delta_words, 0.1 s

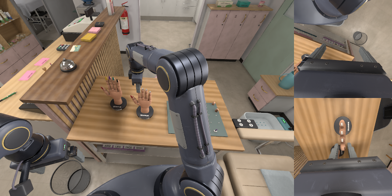R -46 500 502, 0 100 0, -4 0 -100, 29. L -273 446 103, 0 100 0, -96 0 -27, 110. Camera 737, 0 76 65, 100 0 0

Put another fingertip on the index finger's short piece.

R up 1 L right 0
